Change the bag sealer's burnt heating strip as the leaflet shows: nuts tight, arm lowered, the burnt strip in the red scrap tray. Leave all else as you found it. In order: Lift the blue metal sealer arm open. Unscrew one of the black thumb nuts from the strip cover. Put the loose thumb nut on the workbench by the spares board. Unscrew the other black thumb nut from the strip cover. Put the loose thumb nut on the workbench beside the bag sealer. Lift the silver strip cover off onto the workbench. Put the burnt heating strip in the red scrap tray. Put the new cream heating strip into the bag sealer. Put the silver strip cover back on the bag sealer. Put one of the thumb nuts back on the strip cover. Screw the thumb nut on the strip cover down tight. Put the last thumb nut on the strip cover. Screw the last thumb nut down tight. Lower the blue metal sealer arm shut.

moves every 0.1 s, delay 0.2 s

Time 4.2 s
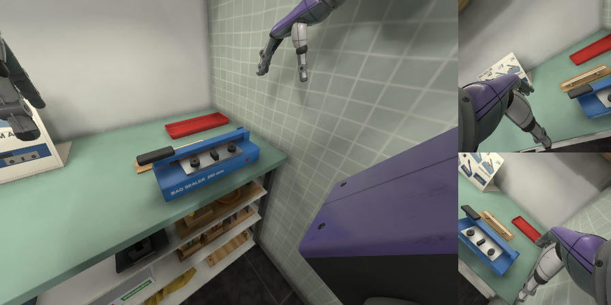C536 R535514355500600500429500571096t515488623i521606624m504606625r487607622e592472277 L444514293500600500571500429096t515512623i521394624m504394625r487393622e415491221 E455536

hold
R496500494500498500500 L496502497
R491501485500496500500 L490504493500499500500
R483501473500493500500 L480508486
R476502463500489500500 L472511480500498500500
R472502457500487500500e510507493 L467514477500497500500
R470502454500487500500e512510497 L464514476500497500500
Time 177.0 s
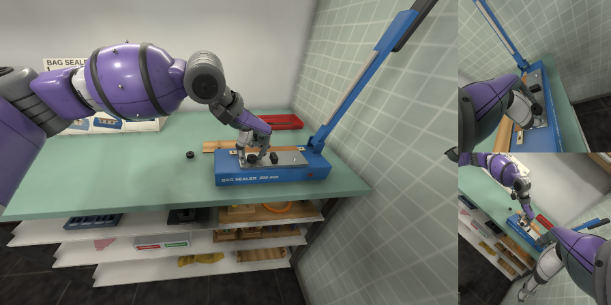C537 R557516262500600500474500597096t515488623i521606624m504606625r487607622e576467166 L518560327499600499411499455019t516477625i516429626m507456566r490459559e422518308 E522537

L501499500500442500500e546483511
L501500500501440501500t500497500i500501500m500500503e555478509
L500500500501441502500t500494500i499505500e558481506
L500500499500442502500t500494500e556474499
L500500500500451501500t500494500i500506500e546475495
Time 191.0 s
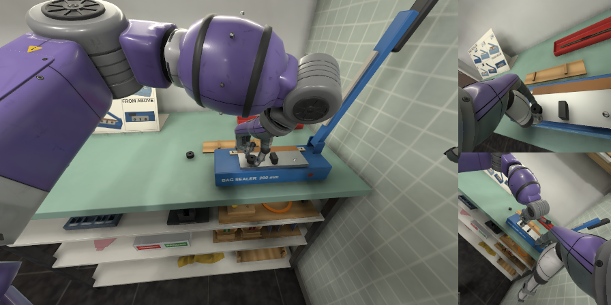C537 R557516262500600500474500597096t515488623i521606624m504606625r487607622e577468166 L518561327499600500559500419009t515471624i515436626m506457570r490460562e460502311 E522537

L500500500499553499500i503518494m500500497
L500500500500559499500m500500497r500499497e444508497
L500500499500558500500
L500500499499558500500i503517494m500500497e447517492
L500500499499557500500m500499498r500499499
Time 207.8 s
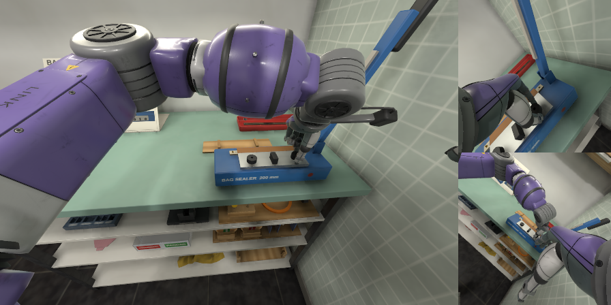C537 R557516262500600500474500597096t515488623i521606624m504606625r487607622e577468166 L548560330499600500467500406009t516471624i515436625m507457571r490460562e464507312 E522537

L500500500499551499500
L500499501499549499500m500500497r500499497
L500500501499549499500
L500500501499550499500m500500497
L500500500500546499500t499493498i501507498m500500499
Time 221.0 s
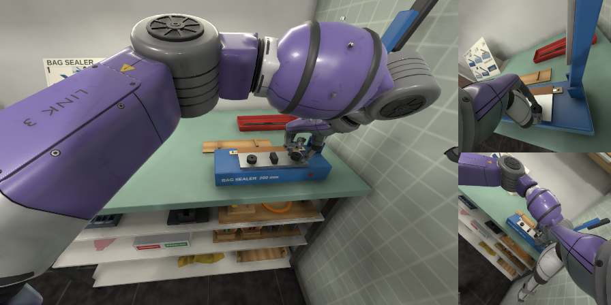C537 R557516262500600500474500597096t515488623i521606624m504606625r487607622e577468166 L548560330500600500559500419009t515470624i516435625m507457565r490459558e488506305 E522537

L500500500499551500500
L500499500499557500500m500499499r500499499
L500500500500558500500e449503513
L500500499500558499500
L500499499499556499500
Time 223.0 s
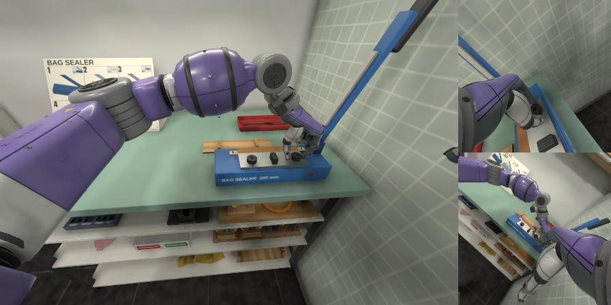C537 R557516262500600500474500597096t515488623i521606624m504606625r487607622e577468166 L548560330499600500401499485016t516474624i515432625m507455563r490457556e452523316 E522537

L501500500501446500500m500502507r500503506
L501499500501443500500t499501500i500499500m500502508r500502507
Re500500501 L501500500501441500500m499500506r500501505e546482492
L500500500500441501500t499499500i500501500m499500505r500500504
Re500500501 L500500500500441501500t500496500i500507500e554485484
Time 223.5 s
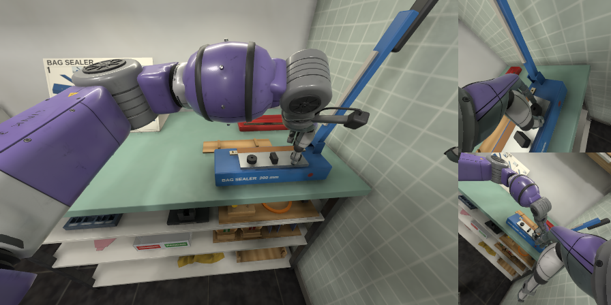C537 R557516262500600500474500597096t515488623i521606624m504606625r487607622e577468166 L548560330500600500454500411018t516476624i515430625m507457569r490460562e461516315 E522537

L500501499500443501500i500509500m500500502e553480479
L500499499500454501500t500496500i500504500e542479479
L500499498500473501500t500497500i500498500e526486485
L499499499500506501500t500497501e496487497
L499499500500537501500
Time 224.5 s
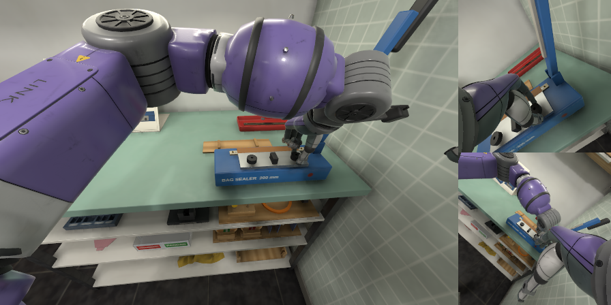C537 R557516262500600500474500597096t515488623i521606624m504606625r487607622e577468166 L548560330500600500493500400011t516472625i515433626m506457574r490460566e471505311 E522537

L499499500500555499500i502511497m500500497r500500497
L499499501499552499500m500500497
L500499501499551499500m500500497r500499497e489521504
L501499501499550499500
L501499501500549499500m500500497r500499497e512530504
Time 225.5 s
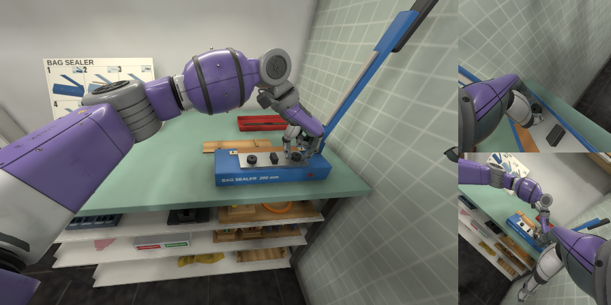C537 R557516262500600500474500597096t515488623i521606624m504606625r487607622e577468166 L548560330500600500405500532010t517471624i515435625m506457566r490458558e458525316 E522537

L500500500500452500500t499501499i500497500e475482499
L500500499500451499500t500502499
L500499499500450499500
L500499500500450499500t500502500i500499500m500500502r500501502e505486498
L501500500500448499500i500499500m500501503r500501504
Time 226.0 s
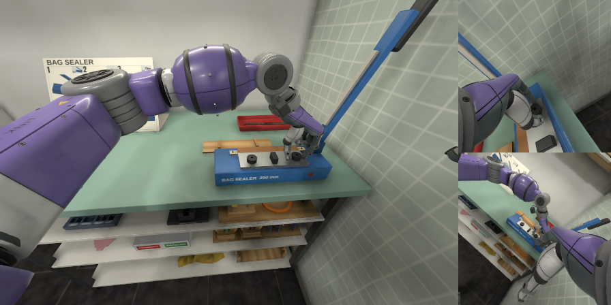C537 R557516261500600500474500597096t515488623i521606624m504606625r487607622e577468166 L548560330499600500402499481015t516474624i515432625m506457568r490459560e451519316 E522537

L501500500500445500500t499501501m500501503r500501505
L501499500500443500500t499501501m500500502
L500500500500441500500i499499500m500500502r500500503e548484491
L500500500500441501500t500497500i500502500m500499503
L500500500500441501500t500494500i500503500e554493485
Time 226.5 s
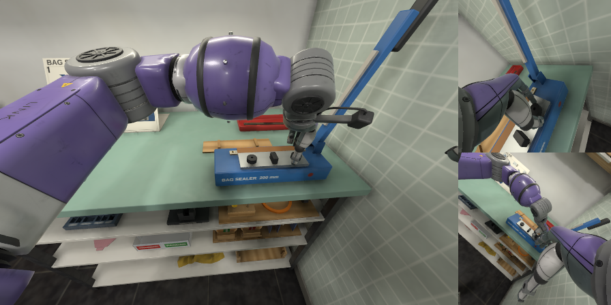C537 R557515262500600500474500597096t515488623i521606624m504606625r487607622e577468166 L548560329500600500457500410017t515477624i516430625m506457571r490460564e461513314 E522537

L500500499500444501500i500504500e551490481
L500500499500458501500t500495500i500504500e539488482
L500500499500479501500t500496500i500504500e522487487
L500501500500513501500t500499500i500501500
L500500500500541501500t501494498i501505498m500500499r500500499
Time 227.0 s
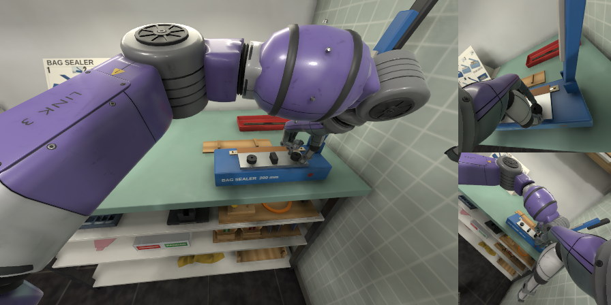C537 R557516262500600500474500597096t515488623i521606624m504606625r487607622e576468166 L548560330501600500550500413012t515472625i515433625m506457574r490460566e485507307 E522537

L499500500499555500500t501490497i501510497m500500497r500500497
L499500500499559500500t501488496i502512497
L500499500500558499500m500500497r500500497e447510513
L500499500500558499500m500500497r500500497
L500499500499557499500t499488497m500500497e458516507
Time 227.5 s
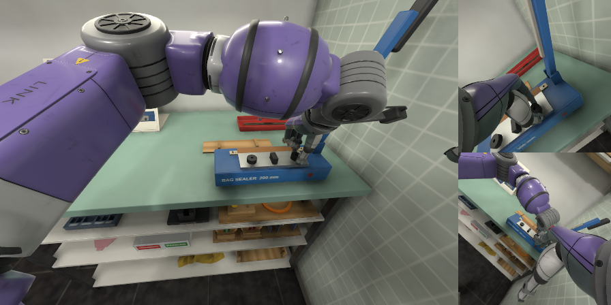C537 R557516262500600500474500597096t515488623i521606624m504606625r487607622e577468166 L548561330499600500488500401009t516470624i515434625m507456572r490460564e470505311 E522537

Re500500500 L500499500499553500500t500488497i501511497m500500497r500500497
L500499500500551499500
L500499500499549499500m500500497r500499497
L501499501499550499500
L501499501500550499500m500500497r500499498e515531504
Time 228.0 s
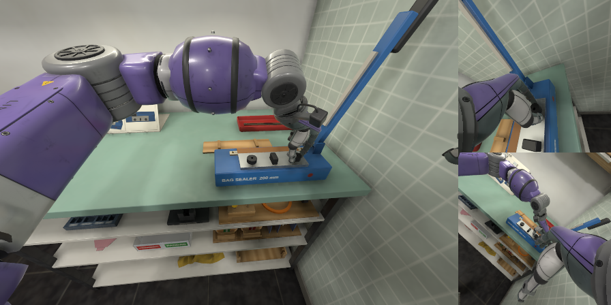C537 R557516262500600500474500597096t515488623i521606624m504606625r487607622e577468166 L548561329499600500411499455009t515470624i515435625m507456568r490460560e452514315 E522537

L501499500500547499500t500492498i501507498m500500499
L501500500499537500500t499498500i500501500m500500501r500500501
L501500500500524500500t499500500i500499500r500501501
L501500499500512500500t499500499i500498500
Lt499501499i500497500
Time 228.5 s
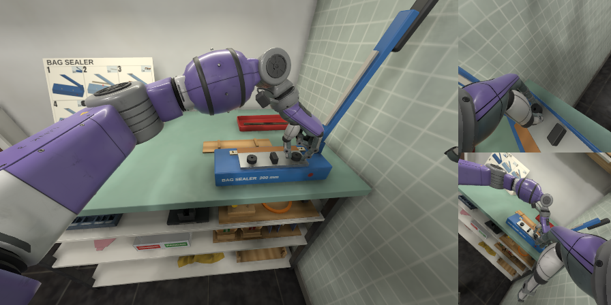C537 R557516262500600500474500597096t515488623i521606624m504606625r487607622e577468166 L548560330500600500406500534010t517471625i515435625m507456565r490458557e459526316 E522537

Lt499501499i500496500
Lt499502500
Li500499500
Lt499501500
L499501501m500500501r500500501
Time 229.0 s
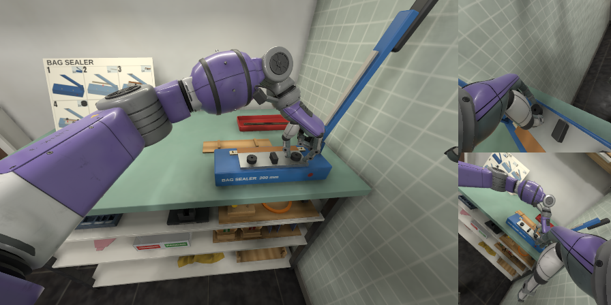C537 R557516262500600500474500597096t515488623i521606624m504606625r487607622e577468166 L548560329500600500410500544016t516475624i515431625m507456566r490459558e462527316 E522537

Lt500501500m500500504r500500504
Lt500501500i500499500m500500506r500500505
Lm500500506r500500505
Lm500501503r500500504
L500500500500499500500m499500502
L500500500500485500500
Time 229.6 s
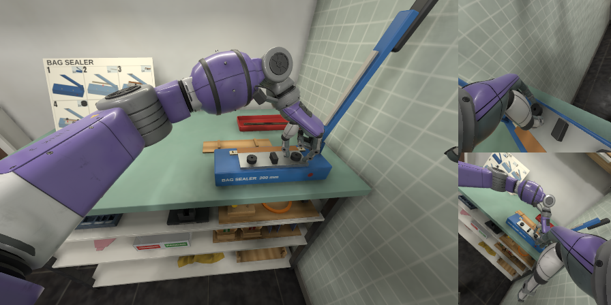C537 R557516262500600500474500597096t515488623i521606624m504606625r487607622e577468166 L548561330500600500410500544018t516476624i515430625m507457572r490460563e462527316 E522537

L500500501501464501500m500499501e472488500
L499500500500452500500t499501500
L500499499500451499500m500500501
L500499499500451499500
L501499499500450500500e501485498
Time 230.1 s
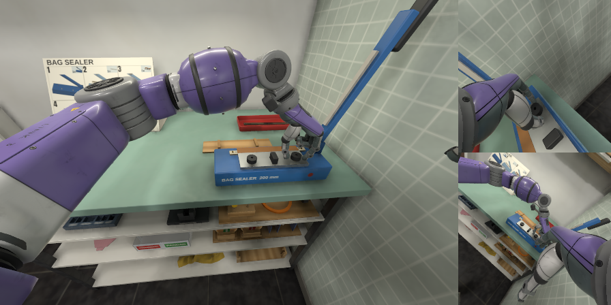C537 R557516262500600500474500597096t515488623i521606624m504606625r487607622e577468166 L548561330499600500400499504018t515477624i515430625m506456574r490460565e453523316 E522537

L500500500500449500500
L501500500500447500500
L501500500500444500500
L501499500501442500500e546487494
L500500500501442501500t500498500e551483488
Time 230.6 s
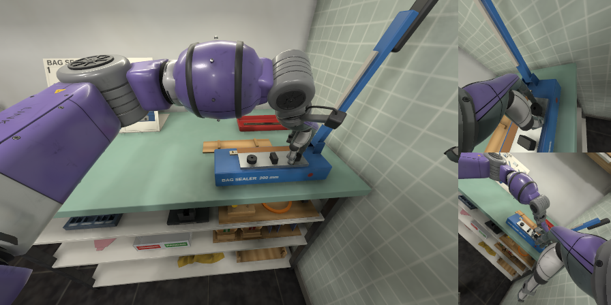C537 R557516262500600500474500597096t515488623i521606624m504606625r487607622e577468166 L548561330500600499435499424019t515477624i515430625m506457574r490460565e456515315 E522537

L500500500500442501500t500495500i499506500
L500500499500443501500i500509500e553491482
L500500499500454501500t500495500i500504500e544490482
L500499499500470501500t500496500i500504500e530486484
L500500499500502501500t501500500i500501500
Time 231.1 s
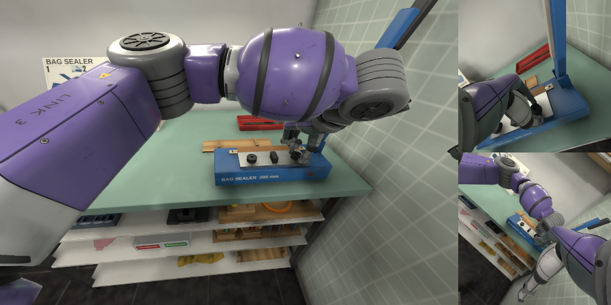C537 R557515261500600500474500597096t515488623i521606624m504606625r487607622e577468166 L548560330501600500532499405013t515474624i515434625m506457574r490460565e480509309 E522537

L500500500500535500500t501496499i501507499m500500499
L499500500499554500500t502491497i502512496m500500497r500500497
L500499499499558500500t500488497i502514496
L500500499500557500500m500500497e448505512
L500499499500559500500t499488497i502513496m500500497r500500497
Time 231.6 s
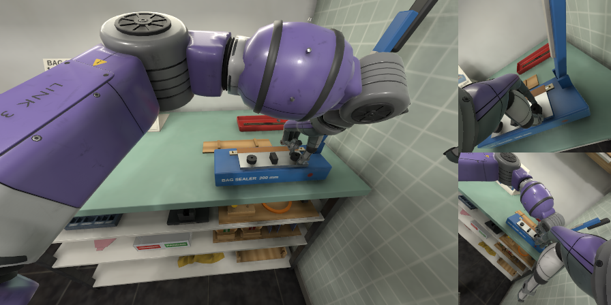C537 R557516262500600500474500597096t515488623i521606624m504606625r487607622e577468166 L548561330500600500514500401010t516472624i515436626m506457573r490460565e476505309 E522537

L500499499500558500500m500500497
L500499500499554499500m500500497r500500497
L500499500499553499500e474518504
L499499500499551499500i502514496m500500497r500499497
L500499501499550499500
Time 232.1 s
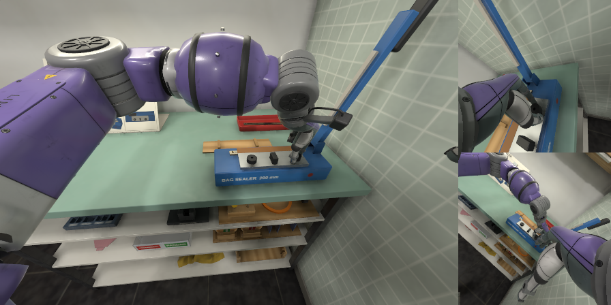C537 R557516262500600500474500597096t515488623i521606624m504606625r487607622e577468166 L548561330499600500424499435010t515471624i516436625m506457568r490459560e454511314 E522537

L500499501499549499500m500500497r500499498e512534505
L500499501499549499500t500491498i502511497
L500499500499541499500t499496499i500504499m500499500
L500499500500526500500t499500500i500499500m500500502r500500501
L500500500500496500500t499501500
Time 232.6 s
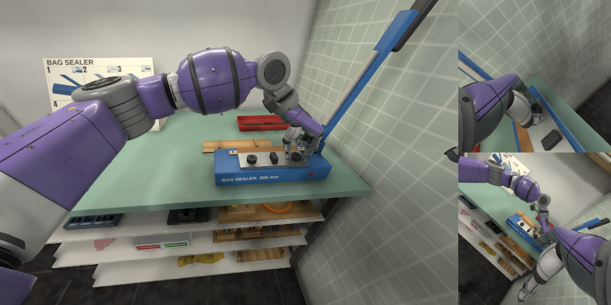C537 R557516261500600500474500597096t515488623i521606624m504606625r487607622e577468166 L548561330500600500402500519010t516471624i516436625m506457565r490458557e455524316 E522537

L500500500500467500500t499502500i500498500
L500500500500451500500t499502500i500498500
L500499500500449500500t500504500i500496500
L500499499499449499500i500496500
L500500499499449499500m500500501r500501501e505490499
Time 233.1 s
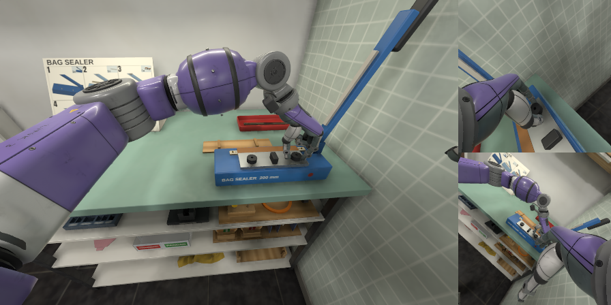C537 R557516262500600500474500597096t515488623i521606624m504606625r487607622e577468166 L548561330499600501400499500014t515474624i516433626m506457566r490458558e453523316 E522537

L501500500500449500500i500499500m500500504r500501504
L501500500500445500500m500500506r500501505
L501499500501443500500r500501506
L501500500501442500500e547483492
L501500500500442501500t499496500i499504500m500500502r500500503
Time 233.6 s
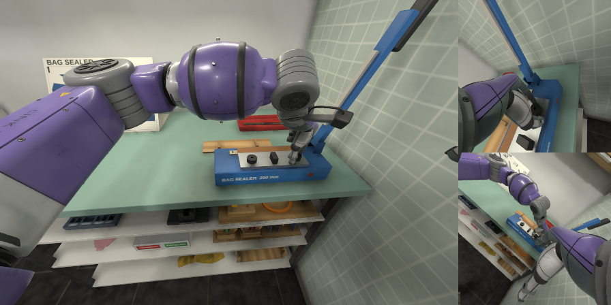C537 R557516262500600500474500597096t515488623i521606624m504606625r487607622e577468166 L548560330500600499449499414019t515477624i516429626m506457571r490460562e461515315 E522537

Re501500500 L500500500500441501500t499495500i499506500m500500502e554484483
L500501499500445501500t500495500i500506500e550481479
L500499499500457501500t500495500i500506500
L500499499500478501500t501497499i501505499
L499500500500512501500t501493498i501509497m500500498r500500498
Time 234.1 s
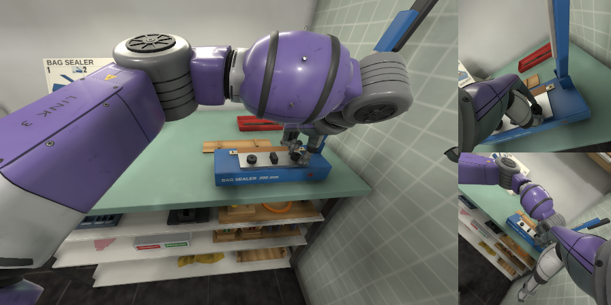C537 R557516262500600500474501597096t515488623i521606624m504606625r487607622e577468166 L548561330501600500537500407013t515473625i515434626m506457574r490460566e482508309 E522537

L499500500500542500500t501489496i502513495m500500497r500500497
L500500500500557500500t501488497m500500497e450498516
L500500499499558500500t500487497i502512497m500500497r500500497
L500499499499558500500m500500497r500500497e448506511
L500500500500559500500m500500497
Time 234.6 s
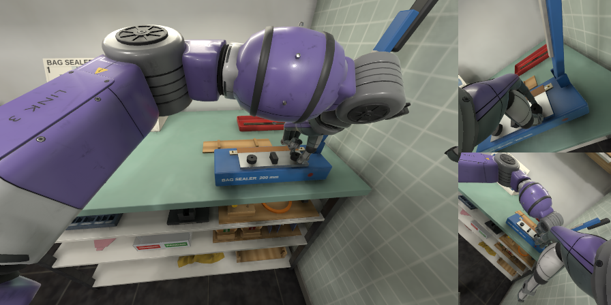C537 R557516262500600500474500597096t515488623i521606624m504606625r487607622e577468166 L548561330500600500509500400010t516471624i515436625m507457572r490460563e475508311 E522537

L500500500500556499500i502513496m500500497r500499497e459514506
L500500500499554499500
L500500500499553499500m500500497r500499497
L500500501499550499500
L500499501500548499500m500500497r500499498
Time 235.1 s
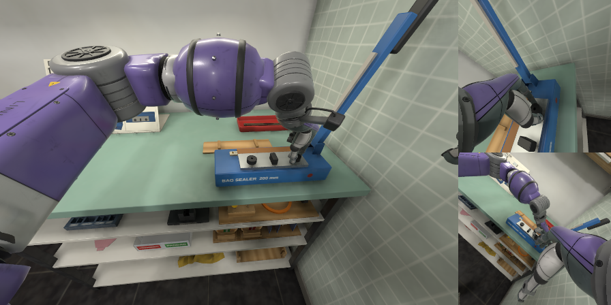C537 R557516262500600500474500597096t515488623i521606624m504606625r487607622e577468166 L548562330499600500420499440009t516471624i515436625m507456567r490459559e453514315 E522537

L500499501500549500500e515527503
L500500500500547500500t500492498i501508498
L500500500499538500500t499498500i500502500m500500501
Lt499501500i500499500r500501501
L500500500500486500500t499501500i500499500
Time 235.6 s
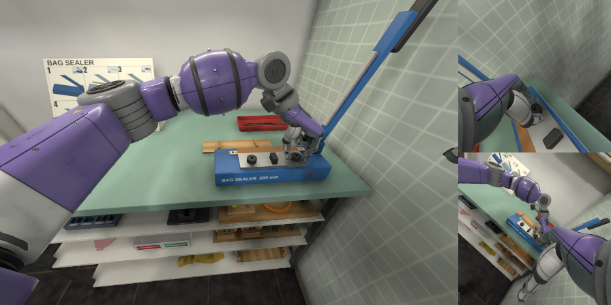C537 R557516262500600500474500597096t515488623i521606624m504606625r487607622e577468166 L548561330500600501405500530010t516471624i515436625m507456564r490458557e459526316 E522537

L500500500500460500500t499502500i500498500
L500500500500449500500t500502500i500498500
L500500500500449500500t500504500i500496500m500500502r500500502e486478498
L501500500500450499500i500496500m500500506r500501505
L500499499500449499500m500500506r500501506e507490499
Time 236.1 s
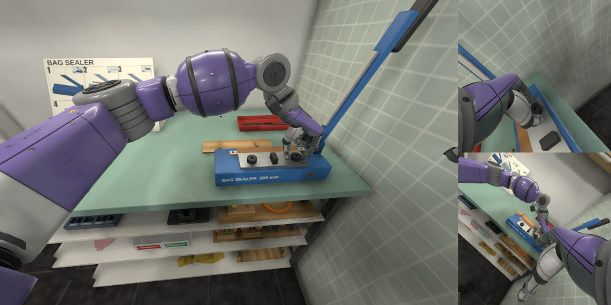C537 R557516262500600500474500597096t515488623i521606624m504606625r487607622e577468166 L548561330499600500400499494014t515474625i515433626m507456565r490459557e453524316 E522537

L500499499500447500500i500499500m500500506r500501506
L501500500500445500500
L501500500500442500500e542486495
L501500500501442500500m499500502e548482491
L500500500501441501500t500494500i500506500r500500501
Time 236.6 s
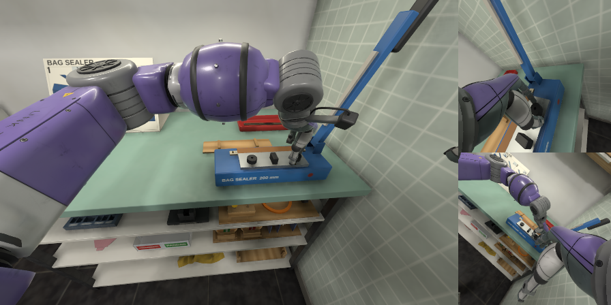C537 R557516262500600500474500597096t515488623i521606624m504606625r487607622e577468166 L548561330500600499445499416019t515477625i515429626m507457573r490460565e459517315 E522537

L500500499500440501500e556486481
L500500499499448501500t500494500i500506500e549481479
L500499499500462501500t500499499i500502499e536485482
L500499499500477501500t500495498i500506498m500500499r500500499e522492488
L500501499500491501500t501490497i501510497m500500497r500500497
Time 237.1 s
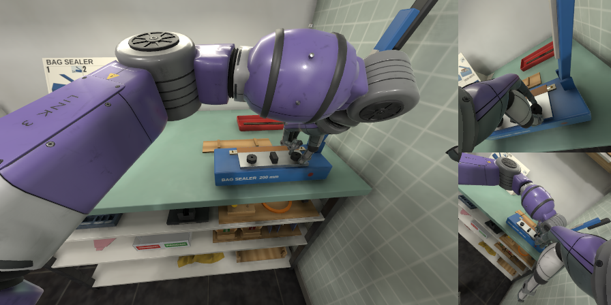C537 R557515261500600499474501597096t515488623i521606624m504606625r487607622e577468166 L548560330501600500541500409012t515472625i515434626m506457574r490460566e483508308 E522537

L500500500t501487497i501513497
Lm500500497r500500497
Lm500500497r500500497
Lm500500497
L500500499500502500500t501487497i502513496m500500497r500500497
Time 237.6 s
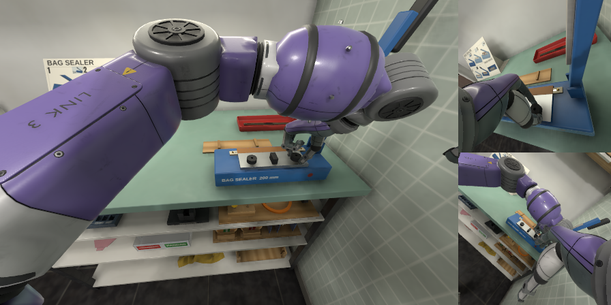C537 R557516262500600500474500597096t515488623i521606624m504606625r487607622e577468166 L548561330500600500559500419009t515471624i515436625m506457571r490460563e488507305 E522537

L500500500500521500500t502486496i503514495m500500497r500499497
L500500500499543500500m500500497e463491512
L499500500499555500500i502515495m500500497r500499497
L500500500500558500500e446498514
L500500500500558499500t500486496m500499497r500499498
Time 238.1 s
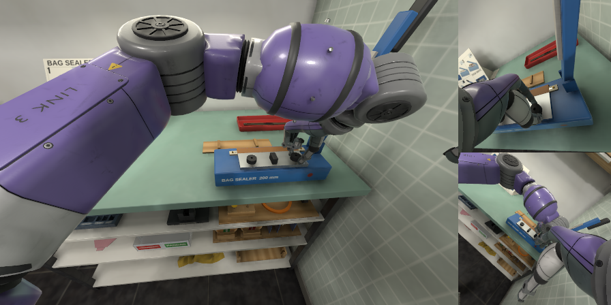C537 R557516262500600500474500597096t515488623i521606624m504606625r487607622e577468166 L548561330500600500533500406009t515470624i516436625m506456567r490459559e481505308 E522537

L500500500499558499500
L500500500499556500500e458514507
L500500500500554500500
L500500500499551499500
L500500501499549499500
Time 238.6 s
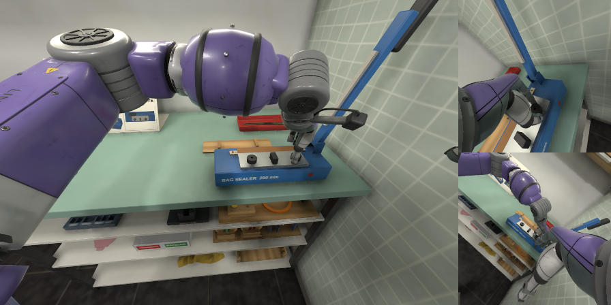C537 R557516262500600500474500597096t515488623i521606624m504606625r487607622e577468166 L548561330499600500435499424010t516470624i515436625m506456563r490458556e457508313 E522537

L500500501499549499500
L500499501500549499500e513533505
L500500500500547500500t499489497i502512497r500499500e523535503
L500500500499538500500t500496499i501504499
L501500500499525500500t499500500i500499500r500501500
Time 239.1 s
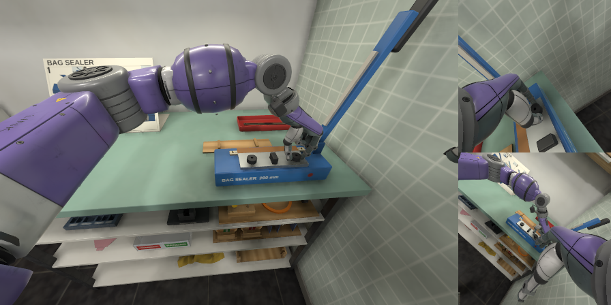C537 R557516262500600500474500597096t515488623i521606624m504606625r487607622e577468166 L548561330500600500400500503010t516471624i515436625m506456563r490458556e453521316 E522537

L501500500500495500500t500501500i500499500r500501500
L500500500500465501500t499501500i500498500
L499500500500450501500t499501500i500497500
L500500499500449500500t500503500i500496500
L500500499500449499500t500504500
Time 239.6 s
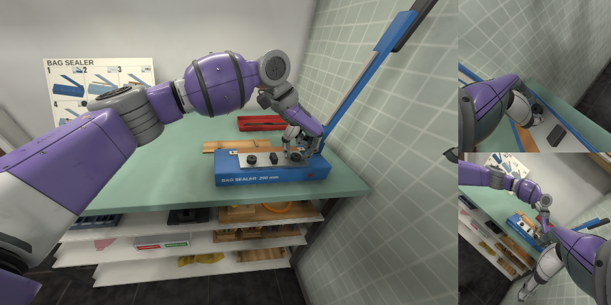C537 R557516262500600500474500597096t515488623i521606624m504606625r487607622e577468166 L548561330499600500401499517013t516473625i515434625m506456563r490458556e456526316 E522537

L500500499500447500500m500501503r500500502e506487499
L500500500500446500500m500500506r500501505
L501500500501444500500m500501508r500501505
L501499500501441500500m500500506r500501506e542484495
L501500500500442500500m500500502r500501505e549482491
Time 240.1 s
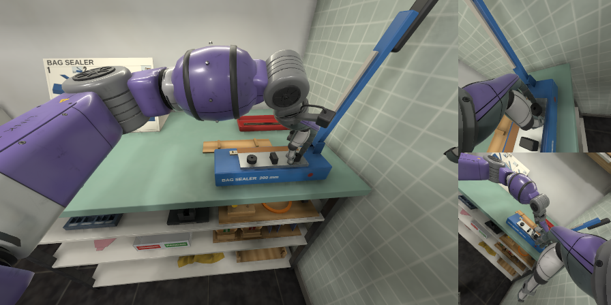C537 R557516262500600500474500597096t515488623i521606624m504606625r487607622e577468166 L548561330500600499427499431019t515477625i515430625m506456566r490459558e455519316 E522537

L500500500500441501500t500495500i500504500m500500504r500500504
Re500499500 L500500500500442501500i500505500e553485483
L500502499500447502500t500495500e549478478
L500499499500459501500t500495500i500505500e538477479
L500498499500484501500t500499500i500501500
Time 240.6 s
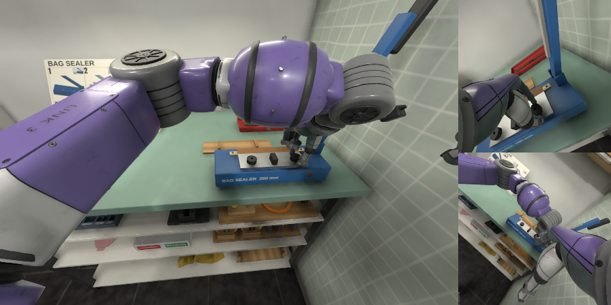C537 R557516262500600499474501597096t515488623i521606624m504606625r487607622e577468166 L548562330501600499522499402014t516474625i515432625m506457573r490460565e478513311 E522537

L499499500500518501500t500493498i501507498m500500499r500500499
L499500500500535500500t501488496i502513496m500500497r500500497e472492509
L499499499500526500500t501485495i502515495
L500499499m500500497r500500497
Lt499485496i502515496m500500497r500500497
